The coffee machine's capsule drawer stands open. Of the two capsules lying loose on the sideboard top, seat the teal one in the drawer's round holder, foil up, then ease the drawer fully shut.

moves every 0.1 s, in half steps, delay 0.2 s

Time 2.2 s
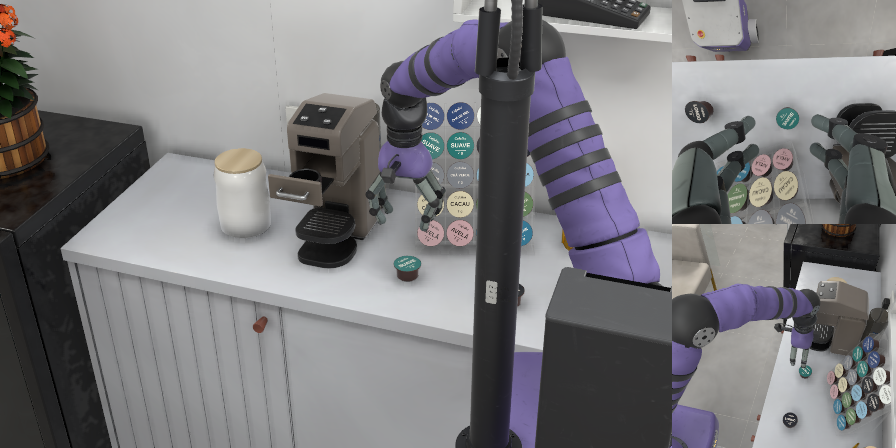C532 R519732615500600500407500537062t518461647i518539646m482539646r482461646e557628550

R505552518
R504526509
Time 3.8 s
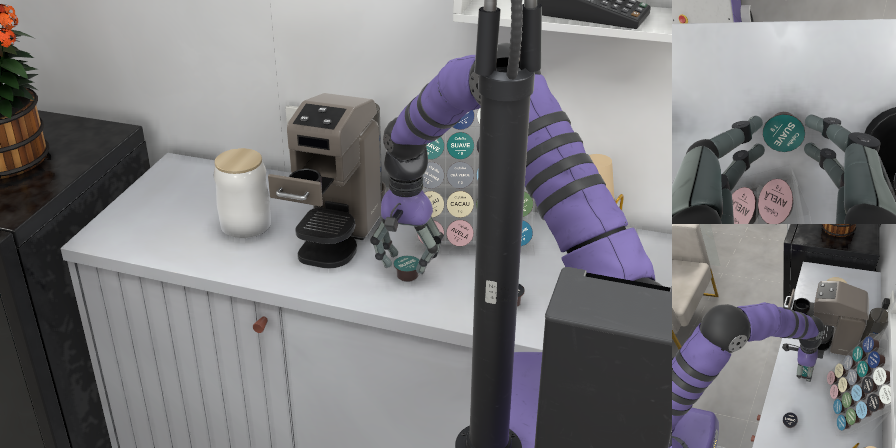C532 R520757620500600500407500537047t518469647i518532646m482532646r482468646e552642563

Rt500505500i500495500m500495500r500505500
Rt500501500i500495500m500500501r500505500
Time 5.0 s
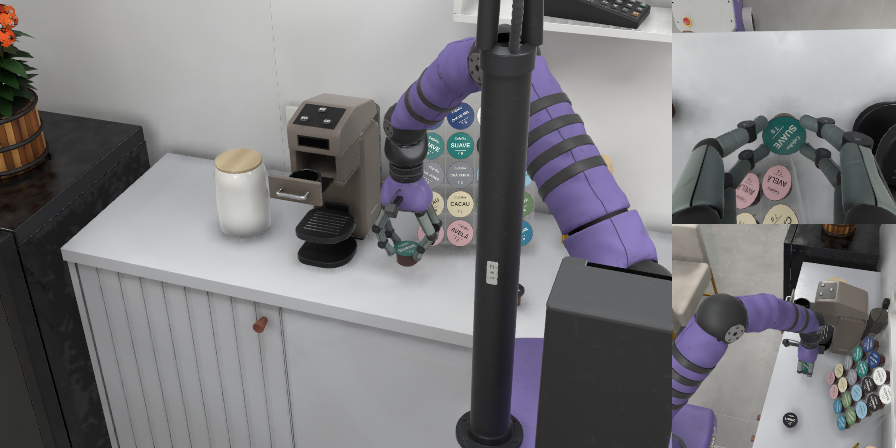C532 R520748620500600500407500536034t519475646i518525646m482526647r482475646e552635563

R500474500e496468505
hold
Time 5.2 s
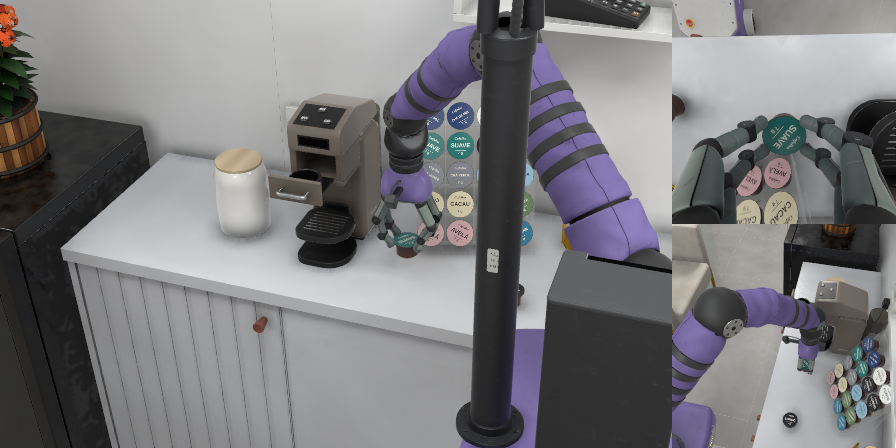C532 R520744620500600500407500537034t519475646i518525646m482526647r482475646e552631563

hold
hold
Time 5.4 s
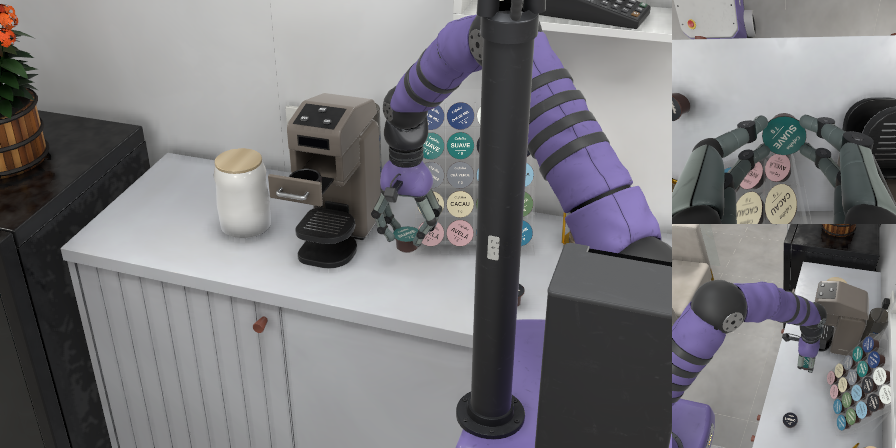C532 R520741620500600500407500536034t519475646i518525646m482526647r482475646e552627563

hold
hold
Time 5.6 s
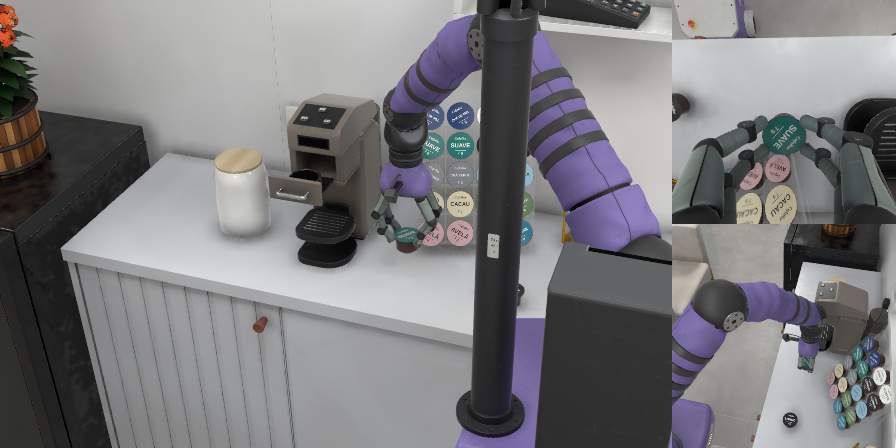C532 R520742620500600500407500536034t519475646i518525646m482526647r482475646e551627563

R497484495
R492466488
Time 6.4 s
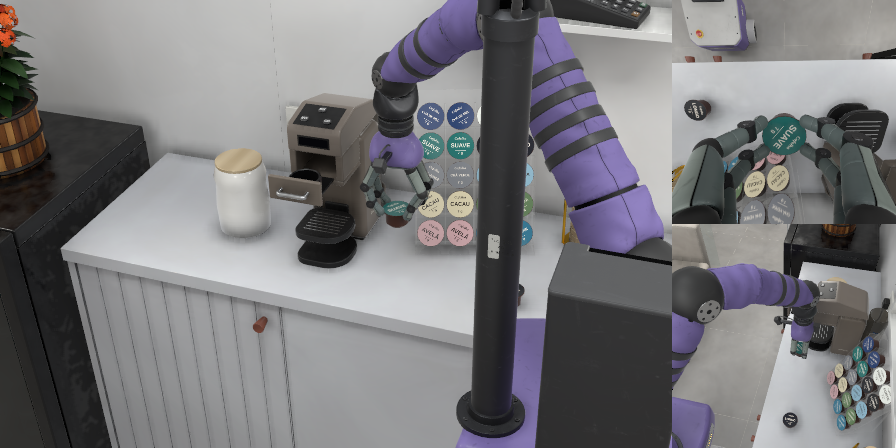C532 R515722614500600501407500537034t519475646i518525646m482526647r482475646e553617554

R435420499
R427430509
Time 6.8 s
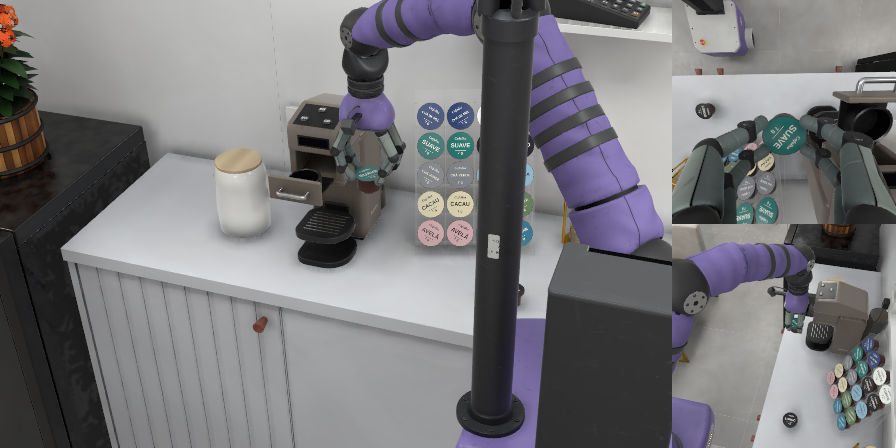C532 R504705612500600500407500537034t519475646i518525646m482526647r482475646e551614549

R416474533
R425486535
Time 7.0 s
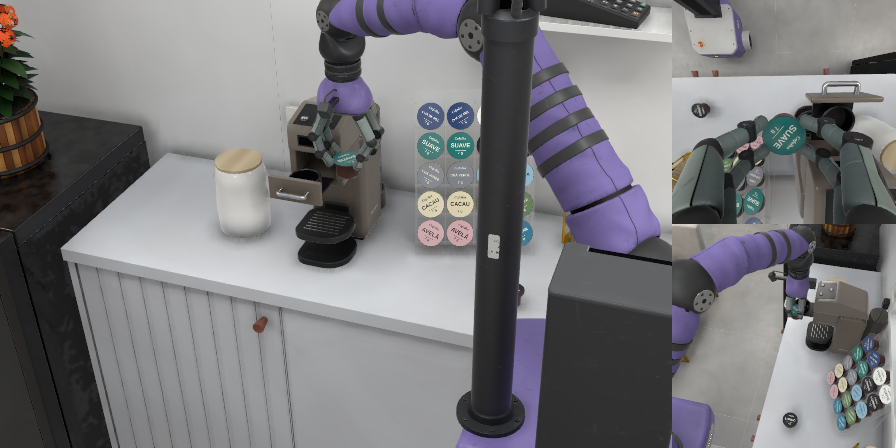C532 R492697615500600500407500537034t519475646i518525646m482526647r482475646e546618551

R439492531
R456498524
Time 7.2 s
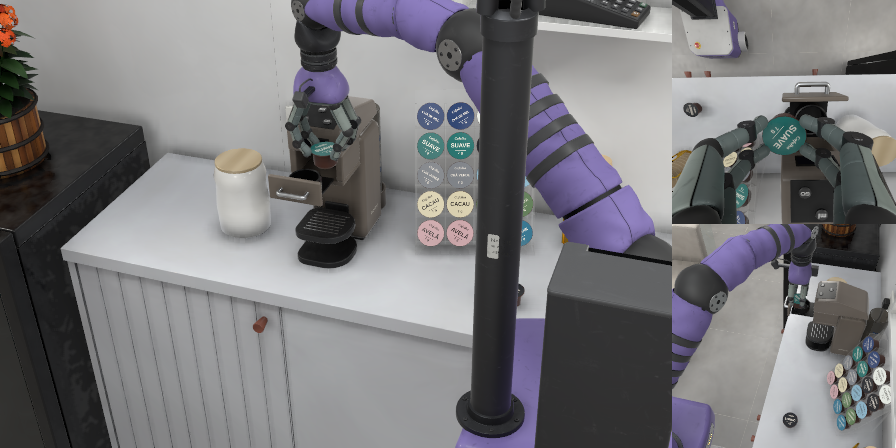C532 R485695617500600500407500537034t519475646i518525646m482526647r482475646e540626555

R474502515
hold
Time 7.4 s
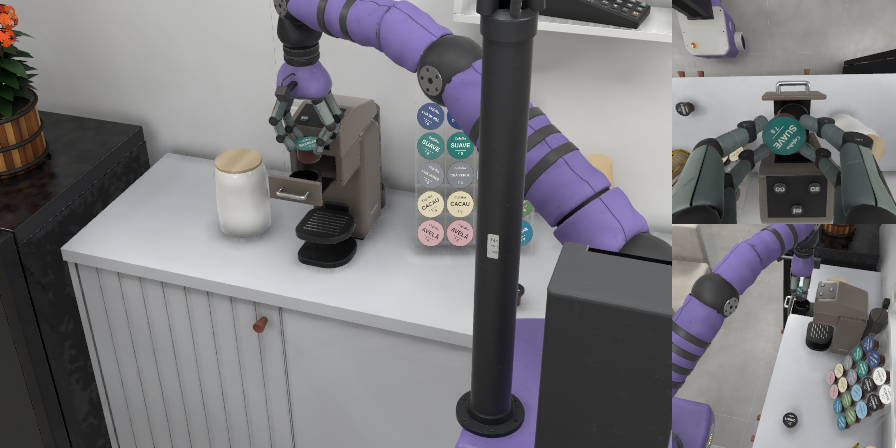C532 R477693621500600500407500537034t519475646i518525646m482526647r482475646e534637559

R498500501
hold
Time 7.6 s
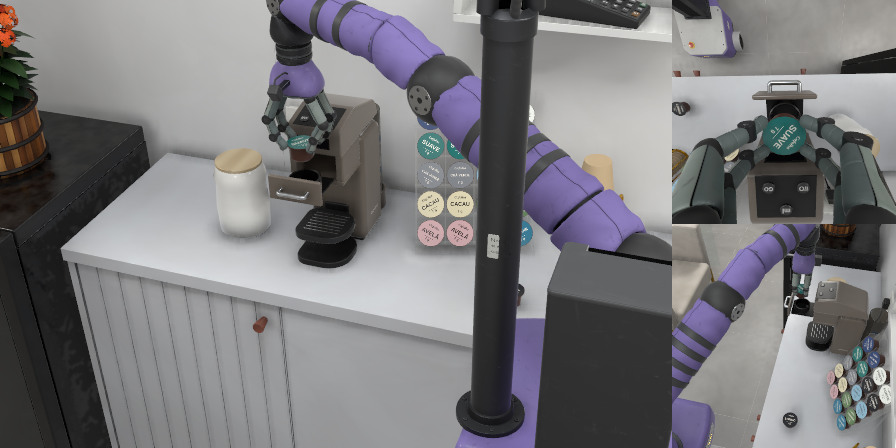C532 R475694623500600500407500537034t519475646i518525646m482526647r482475646e530645562

hold
hold
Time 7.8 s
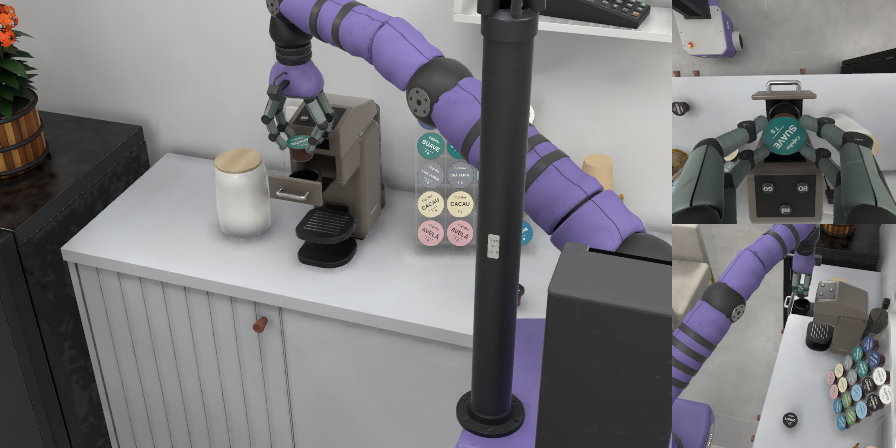C532 R475694622500600500407500537034t519475646i518525646m482526647r482475646e530646562

hold
R501510502
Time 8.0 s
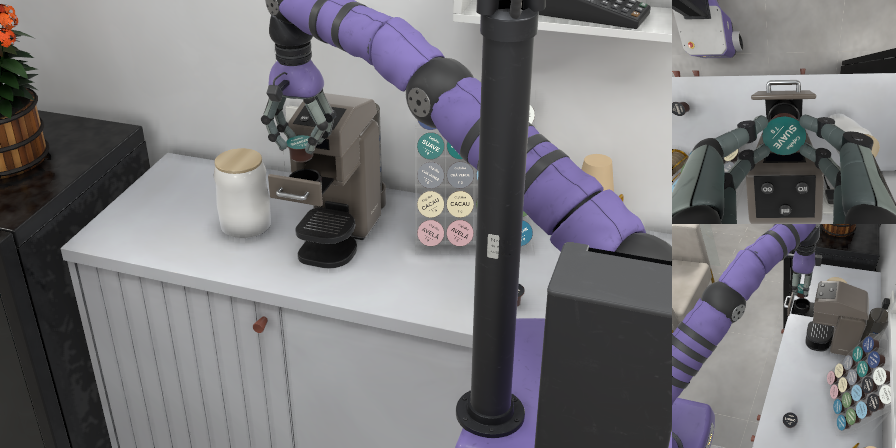C532 R475694623500600500407500537034t519475646i518525646m482526647r482475646e530646562

R501524504
R502542506
R502554506500502500500
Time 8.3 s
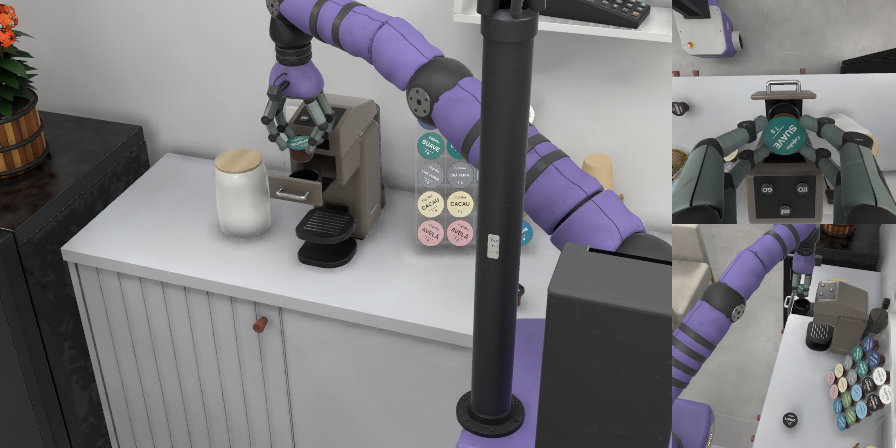C532 R475695623500600500407500537034t519475646i518525646m482526647r482475646e530646562

R502550503
R500540500
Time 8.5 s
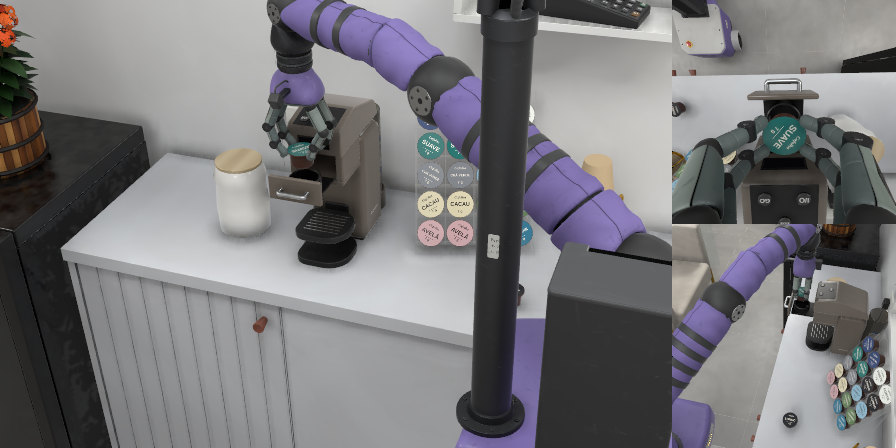C532 R475698623500600500407500537034t519475646i518525646m482526647r482475646e531646562

R500528500
R500518500
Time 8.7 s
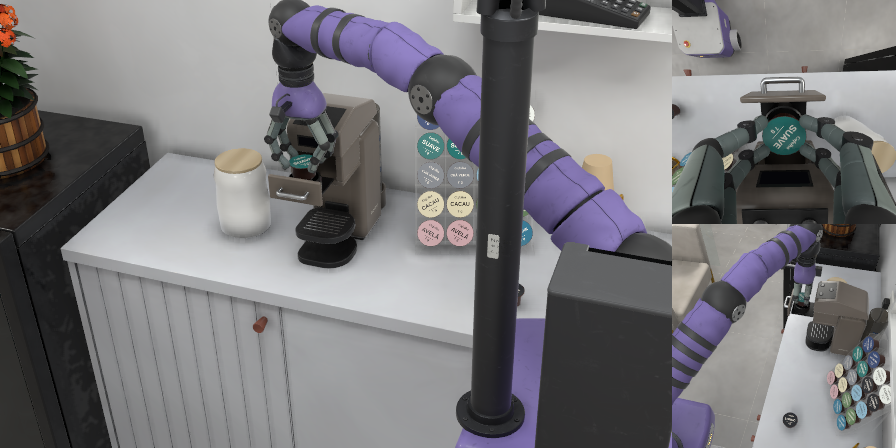C532 R475704624500600500407500537034t519475646i518525646m482526647r482475646e531645562

R500508500
hold
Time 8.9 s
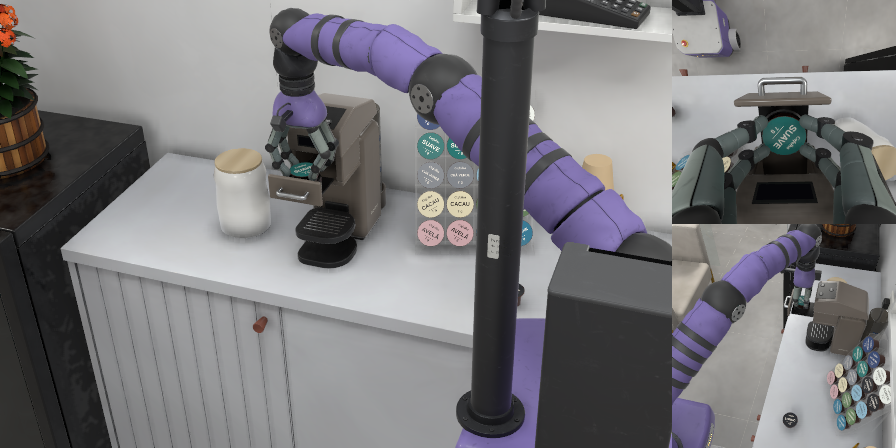C532 R475709624500600500407500537034t519475646i518525646m482526647r482475646e531645562

hold
Rt500502499i500497499m500496499r500503499
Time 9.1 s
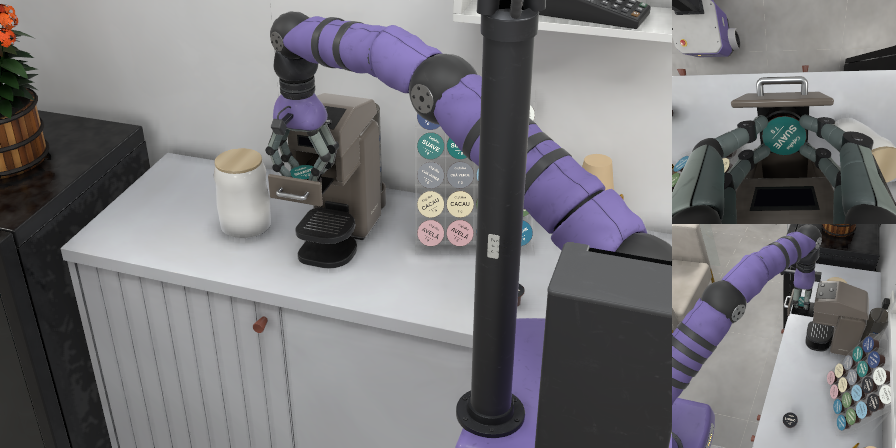C532 R475710624500600500407500537034t519475646i518525646m482526647r482475646e531645562

Rt500499500i500499500m500499500r500501500
Ri500501500m500501500r500499500
Rt500499500i500502500m500502500r500498500
Rt500498500i500502500m500502500r500497500
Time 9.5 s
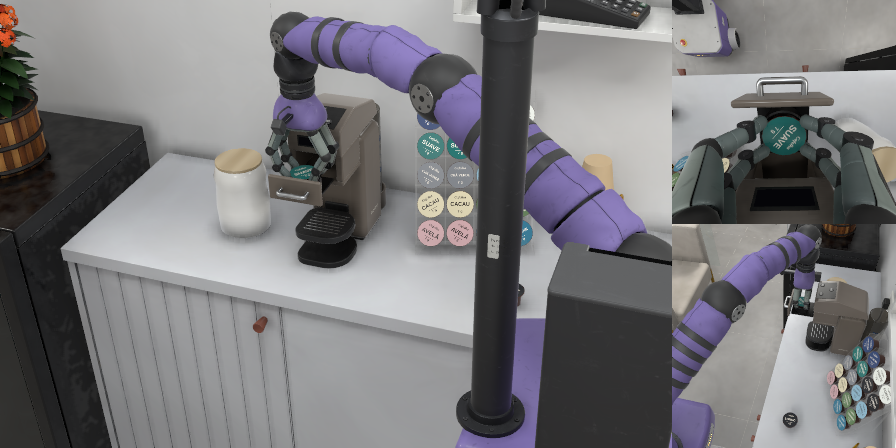C532 R475710624500600500407500537036t519474646i518526646m482527647r482475646e531645562

Rt500497500i500503500m500503500r500497500
Rt500495500i500505500m500505500r500495500
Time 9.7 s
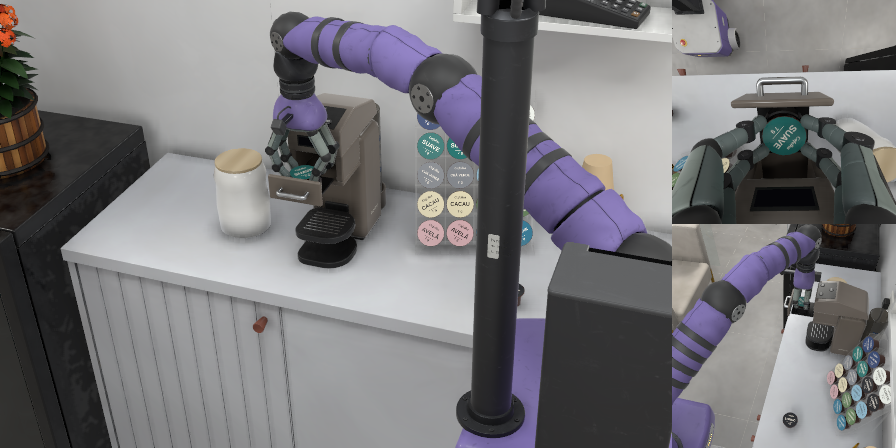C532 R475710624500600500407500537038t519473646i518527647m482528647r482474646e531645562

Rm500504500
Rt500497500
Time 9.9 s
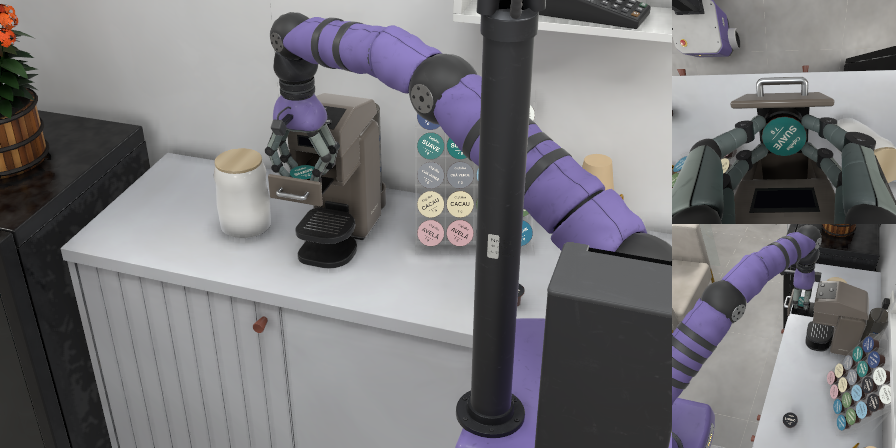C532 R475710624500600500407500537040t519472646i518528647m482529647r482472646e531645562

Rr500498501
Ri500501500
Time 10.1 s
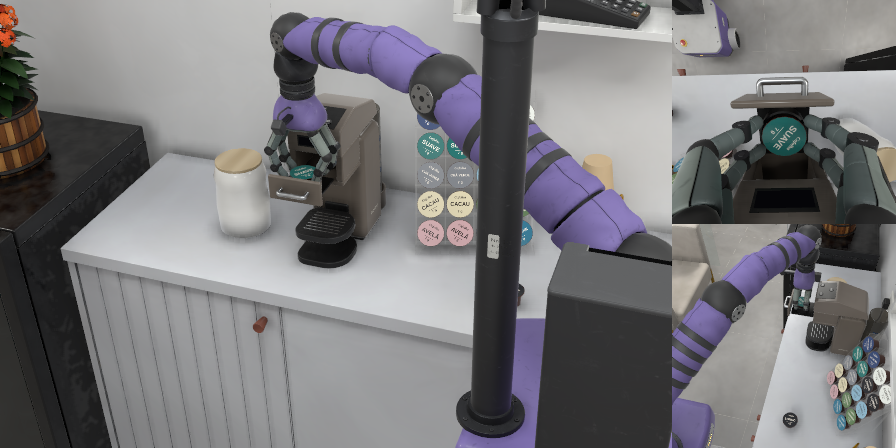C532 R475710624500600500407500537047t519469646i518531647m482532647r482469646e531645562

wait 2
R499484498t500505500i500494500m500494500r500506500
R498468494t500511500i500489500m500489500r500512500
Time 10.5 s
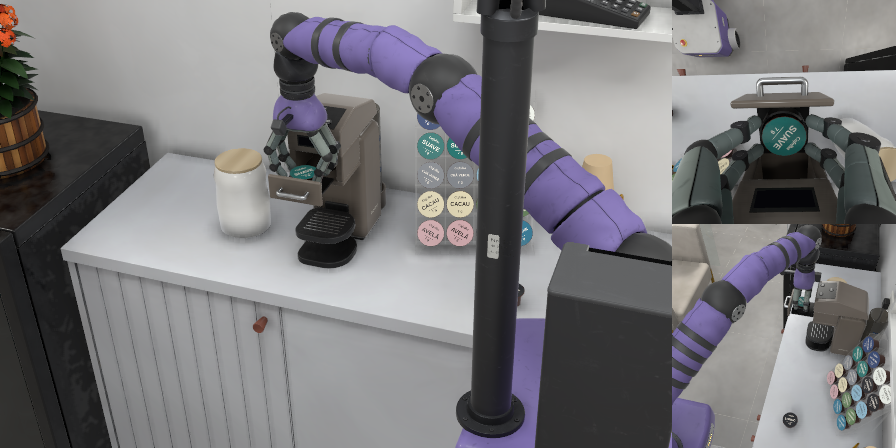C532 R475710624500600500407500537049t519467646i518533647m482533647r482467647e531645562

R492458477t500512500i500488500m500488500r500513500
R482460457r500508500
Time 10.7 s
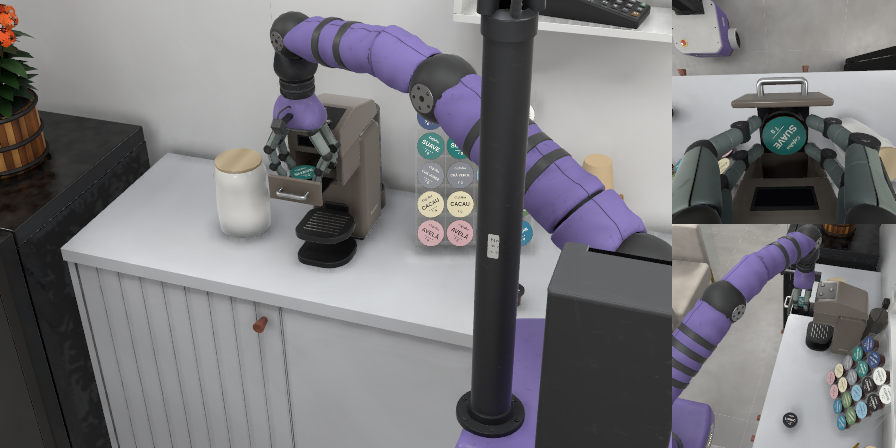C532 R475709624500600500407500537047t519468646i518532647m482532647r482468647e531645562

R471476430t500506498i500491497m500490497r500510497
R465494413t500501500i500498500m500498500r500503500
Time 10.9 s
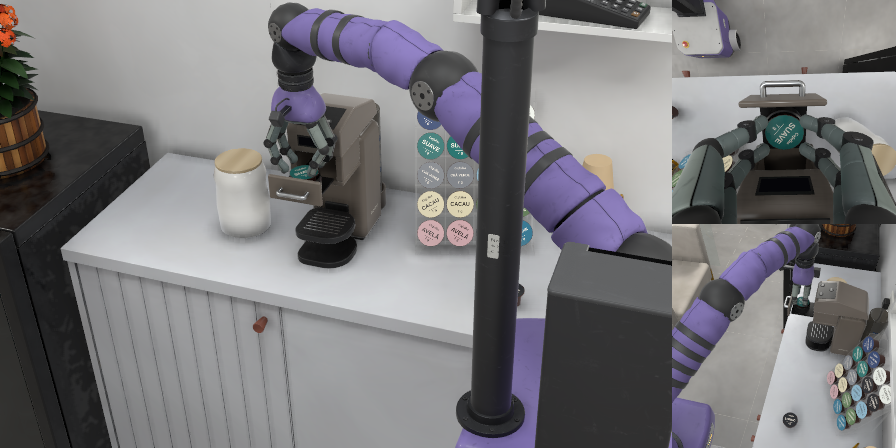C532 R474704622500600500407500537031t519477646i518524647m482524647r482476647e531643561

R467516416t500502500i500496499m500496499r500505499
R473534434t500510497i500486496m500486495r500514495e486474461
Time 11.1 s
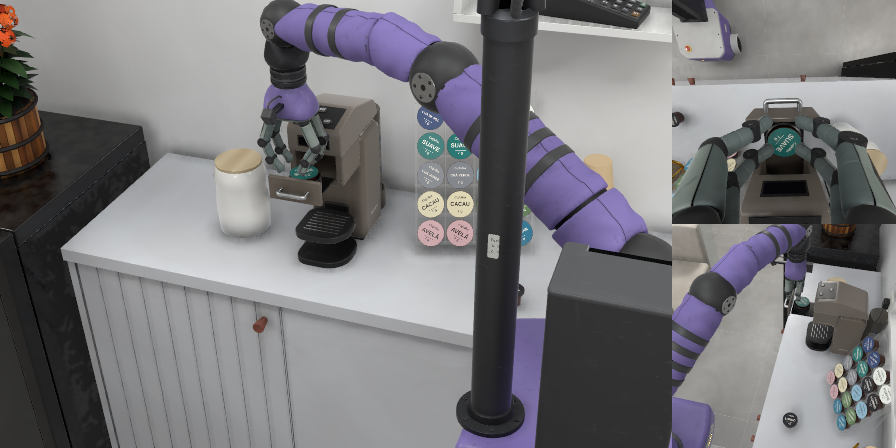C532 R471701615500600500407500537023t519481646i518519646m482519646r482481646e531637556

R485552467t500502501i500499501m500499501r500500501
R498558494t500506498i500492497m500492497r500508497
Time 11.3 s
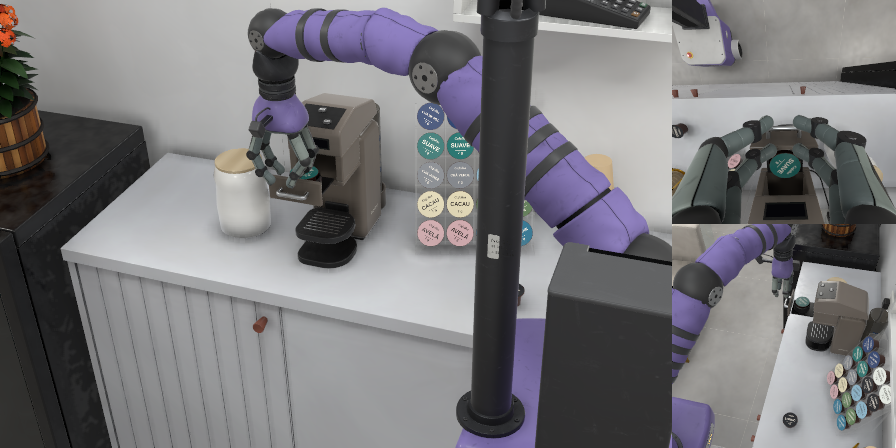C532 R468703605500600500407500537021t519481646i518518646m482518646r482483646e530632551

R508540516t500496502i500507503m500507503r500492503
R510514527i500505502
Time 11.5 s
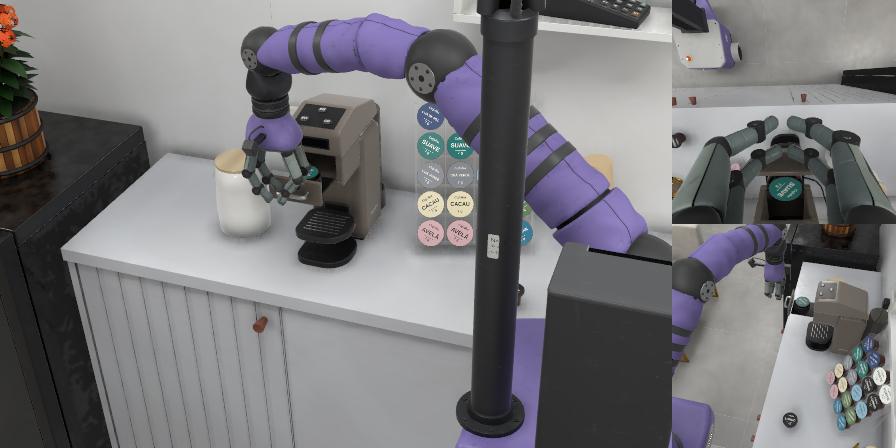C532 R466708600500600500407500537007t519487644i518510644m482510644r482491644e529631548

R514500532
R516500535
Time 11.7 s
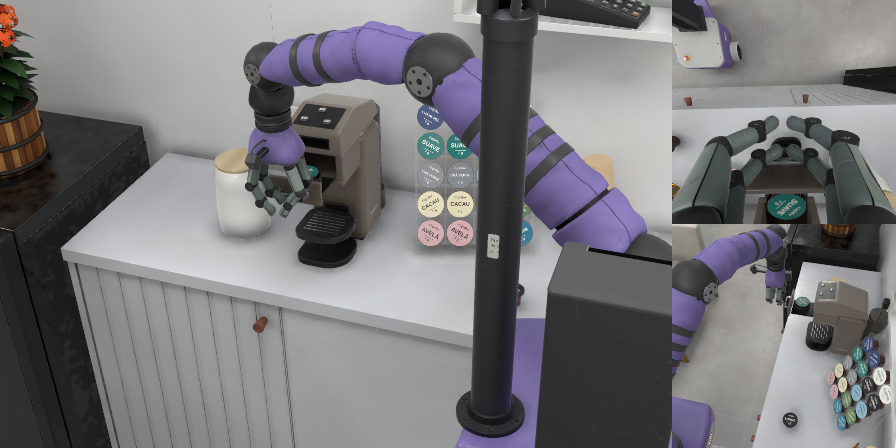C532 R466713602500600500407500537007t519487645i518511644m482510644r482490644e528632549

R515500538
R516500540m500502501
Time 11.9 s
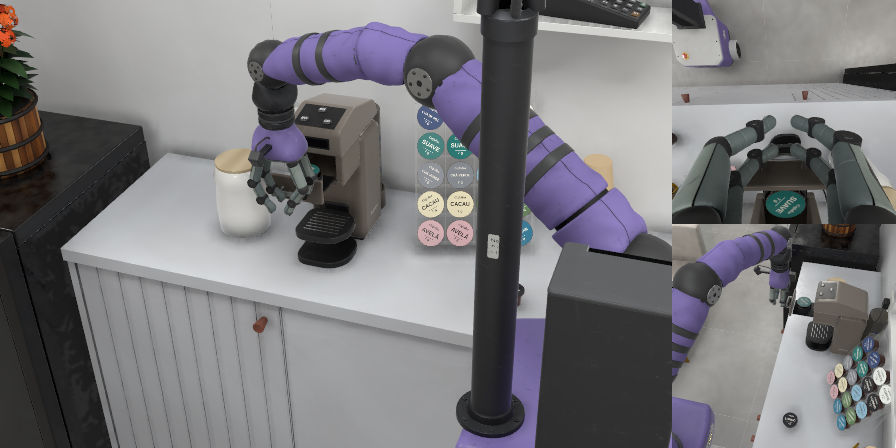C532 R467713604500600500407500537015t519484646i518515646m482515646r482485646e529634551

R517500537r500499500
R517500537
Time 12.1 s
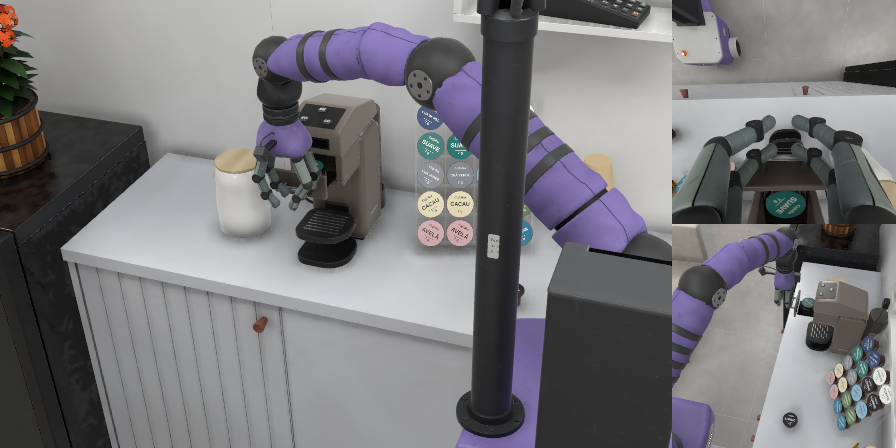C532 R469713610500600500407500537017t519484646i518517647m482516646r482483647e529636554

R515500533
R512500530r500499500
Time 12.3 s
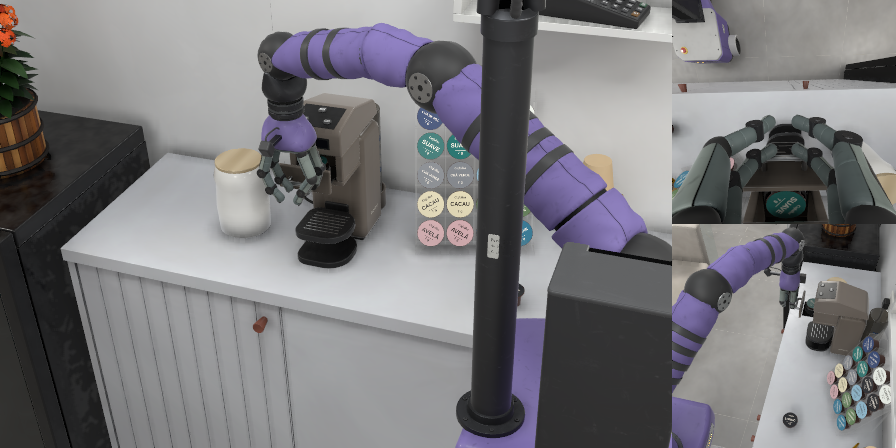C532 R471714614500600500407500537017t519484646i518517647m482517647r482483647e530638556

R509498525m500501500
R508500519
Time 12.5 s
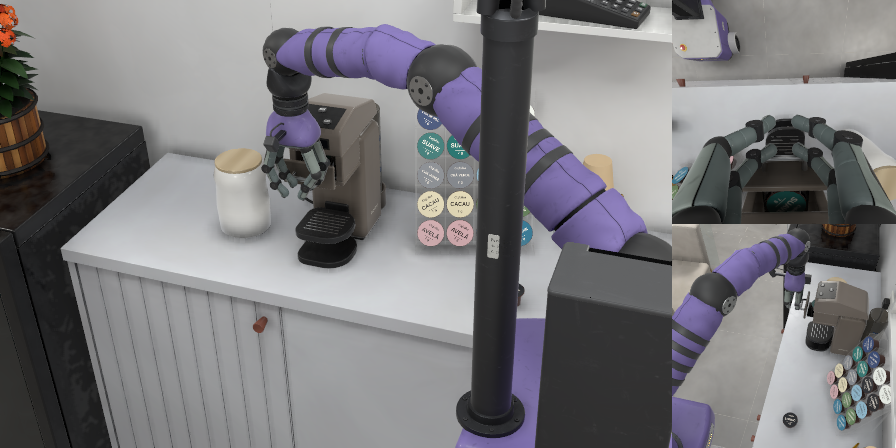C532 R472714617500600500407500537017t519484646i518517647m482517647r482483646e530640558

R506500513
R504500509
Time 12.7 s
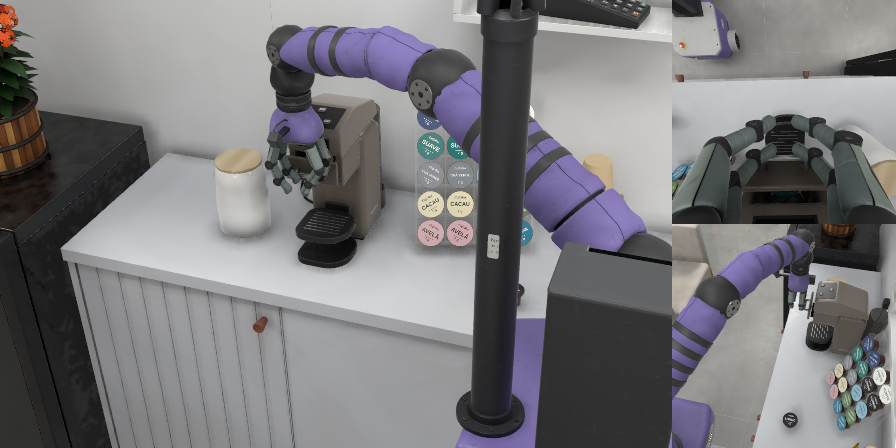C532 R474714620500600500407500537017t519484646i518517647m482517647r482483646e530643560

R502500506r500499501
R501500502m500499500r500500501
